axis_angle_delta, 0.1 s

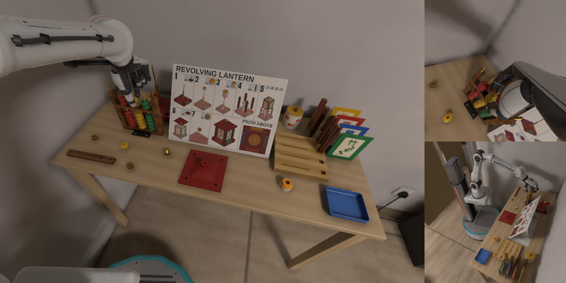R 698 -1 176, 0 -1 -100, 97 24 0, 40, tips 22 35 176, 33 96 178, 9 97 178, -14 57 94, -30 56 84. Camera 107 -293 622, 66 -1 -75, 2 -100 3

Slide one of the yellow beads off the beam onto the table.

position: 0.0 0.0 -0.2; rotation: -0.66 -0.11 0.74 0.3; gripper: 2.0; thumb: 0.0 1.1 0.0; index: 0.0 -1.0 0.0; middle: 0.0 -1.2 0.0; ring: 0.0 0.0 -0.1; little: 0.0 0.0 0.0
